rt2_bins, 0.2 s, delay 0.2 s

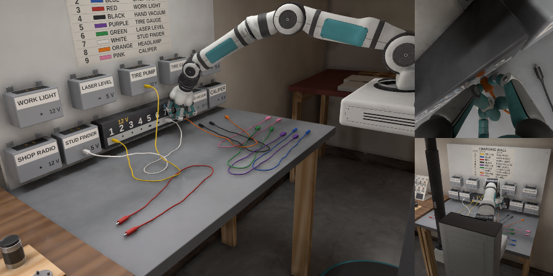R 876 173 80, 51 -4 -86, -86 2 -51, 38, tips 0 28 99, 17 3 146, 16 22 108, -16 21 107, -12 2 144. Base. Camera -164 1193 526, 60 -71 -36, -77 -63 -5

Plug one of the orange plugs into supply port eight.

0 128 128 126 128 128 128 193 128 128 128 128 128 128 128 128 128 128 128 128 128 128 128 128 128 128
